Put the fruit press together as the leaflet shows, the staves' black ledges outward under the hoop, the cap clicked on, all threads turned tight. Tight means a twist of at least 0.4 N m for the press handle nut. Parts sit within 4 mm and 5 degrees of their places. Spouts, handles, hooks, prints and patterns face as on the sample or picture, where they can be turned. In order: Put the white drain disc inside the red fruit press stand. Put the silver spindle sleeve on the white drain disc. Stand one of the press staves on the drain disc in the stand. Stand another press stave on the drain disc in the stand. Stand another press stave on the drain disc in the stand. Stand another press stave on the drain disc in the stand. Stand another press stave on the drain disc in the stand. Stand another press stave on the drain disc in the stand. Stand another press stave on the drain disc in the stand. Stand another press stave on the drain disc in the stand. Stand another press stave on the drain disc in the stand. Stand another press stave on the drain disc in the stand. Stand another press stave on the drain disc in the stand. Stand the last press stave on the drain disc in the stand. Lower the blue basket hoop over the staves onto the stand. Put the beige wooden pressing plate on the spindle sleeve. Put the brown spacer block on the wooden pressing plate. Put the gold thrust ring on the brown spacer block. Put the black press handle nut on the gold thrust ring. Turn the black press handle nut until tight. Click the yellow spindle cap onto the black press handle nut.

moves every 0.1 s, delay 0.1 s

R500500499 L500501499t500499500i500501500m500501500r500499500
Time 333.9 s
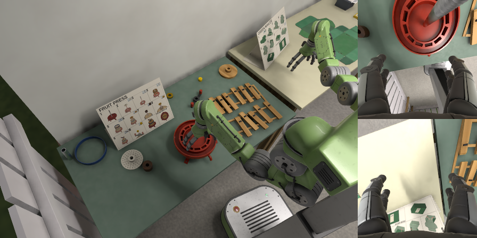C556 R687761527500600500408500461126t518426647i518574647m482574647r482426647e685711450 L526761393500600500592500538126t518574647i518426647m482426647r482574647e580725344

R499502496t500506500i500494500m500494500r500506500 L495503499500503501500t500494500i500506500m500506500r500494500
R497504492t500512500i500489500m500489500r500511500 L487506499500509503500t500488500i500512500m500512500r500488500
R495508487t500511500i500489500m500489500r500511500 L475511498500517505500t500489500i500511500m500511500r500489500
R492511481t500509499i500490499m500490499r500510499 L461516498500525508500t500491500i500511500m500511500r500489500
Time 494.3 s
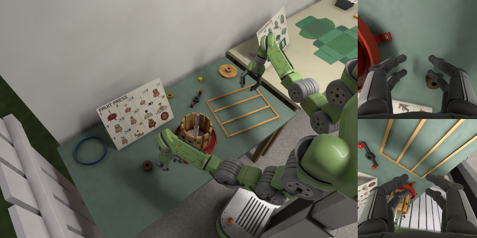C556 R596758480475592469589508455035t519474647i518526647m482526647r482474646e636708427 L485796380500600500440500420045t519531646i518469647m482469647r482531647e547730339

B531517501
B537520501
B542523501
B546526501
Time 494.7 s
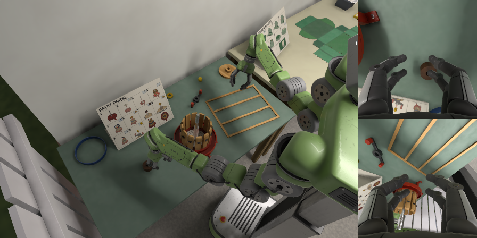C556 R576758483476592468589508455035t519474647i518526647m482526647r482474646e618708431 L465797384500600500440500420045t519531646i518469647m482469647r482531647e530730342

B549528501
B551528501
Le501504499 B552529501
Le501506499 B553530501
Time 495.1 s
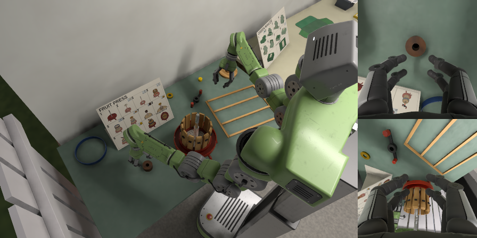C556 R554758487476592468589508456035t519474647i518526647m482526647r482474646e593708435 L443797387500600500440500420045t519531646i518469647m482469647r482531647e505730346

B553530501
B551528501
B548527501
B545525500
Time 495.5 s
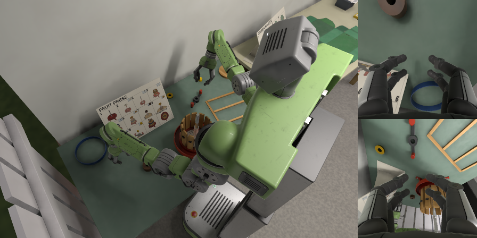C556 R524758492476592468589508456035t519474647i518526647m482526647r482474646e567708439 L414797391500600500441500419045t519531646i518469647m482469647r482531647e480731350

B540522500
B535519501
B529516501
B523513500
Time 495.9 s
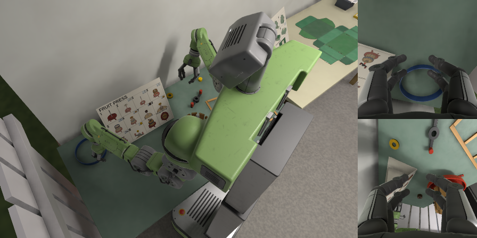C556 R508758494476592468590508456035t519474647i518526647m482526647r482474646e550708442 L398797394500600500441500419045t519531646i518469647m482469647r482531647e462731353

B516509500
B509505500
hold
hold
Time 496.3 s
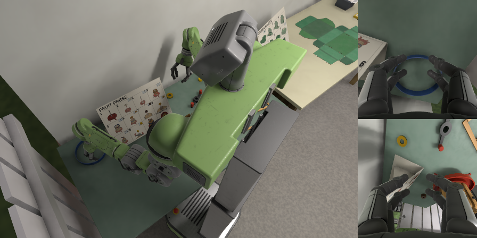C556 R501758496476592468590508456035t519474647i518526647m482526647r482474646e544708443 L391797395501600500441500419045t519531646i518469647m482469647r482531647e457731354

hold
hold
hold
hold
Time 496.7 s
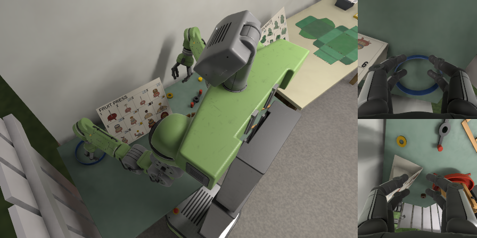C556 R503758496476592468589508456035t519474647i518526647m482526647r482474646e544708443 L392797395500600500441500419045t519531646i518469647m482469647r482531647e457731354

hold
hold
hold
hold
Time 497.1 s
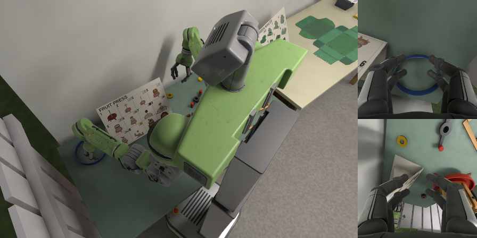C556 R502758496476592468589508456035t519474647i518526647m482526647r482474646e544708443 L391797395500600500441500419045t519531646i518469647m482469647r482531647e457731354

hold
hold
hold
hold
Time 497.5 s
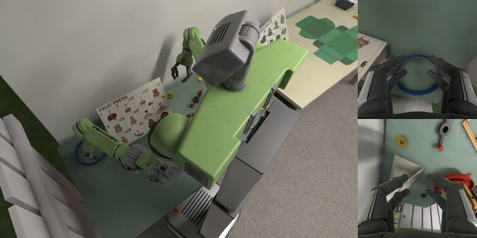C556 R502758496476592468589508456035t519474647i518526647m482526647r482474646e544708443 L392797395500600500441500419045t519531646i518469647m482469647r482531647e457731354

hold
L498507496500504500500t500496500i500505500m500505500r500495500
L495515493500509500500t500495500i500506500m500506500
L494520491500510501500i500506500m500506500r500495500
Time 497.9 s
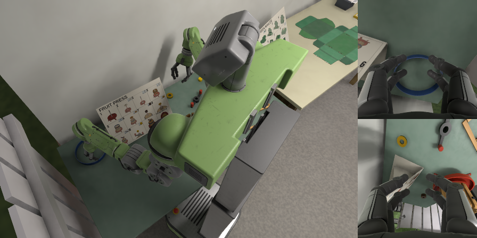C556 R502758496476592468589508456035t519474647i518526647m482526647r482474646e544708443 L391799394500600500437500422041t519528646i518472647m482471647r482529647e456731354

L494521492500509501500i500501500m500502500r500498500
L496521494500507500500t500495499i500508498m500508498r500492498
L499519497t500498500i500502500m500503500r500498500
L502517497t500496499i500507498m500507498r500493498
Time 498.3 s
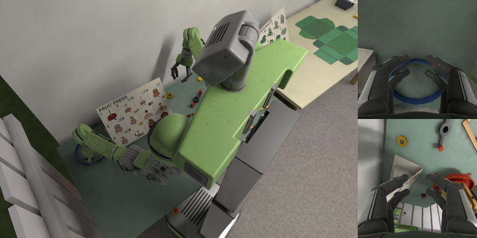C556 R502758496476592468589508456035t519474647i518526647m482526647r482474646e544708443 L388808392501600500428500430029t519523646i518478646m482478646r482523646e454732354

L503512496501501501500t500500501i500498501m500499501r500501501
L506507494r500501501
L509503491i500497501m500497501r500502501
L512502488
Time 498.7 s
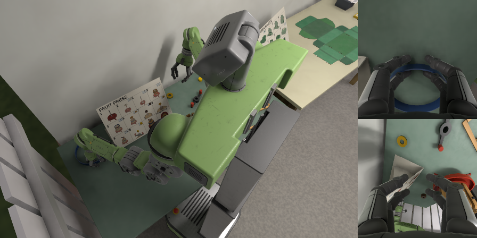C556 R502758496476592468589508456035t519474647i518526647m482526647r482474646e544708443 L390812390500600500428500431029t519523647i518478647m482479647r482522646e457735352

L513502486m500498500r500501500
L515502485m500498500
L516501484
L516501484
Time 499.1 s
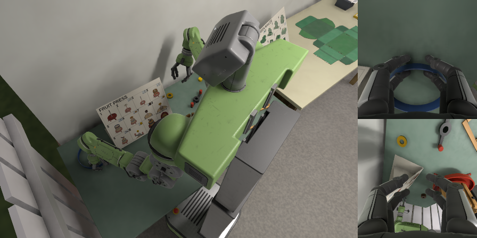C556 R502758496476592468589508456035t519474647i518526647m482526647r482474646e544708443 L396812384500600501428500431030t519523647i518477647m482477647r482523646e464738347

L516501483r500501501
L516502483
L516502484r500501500
L517502484
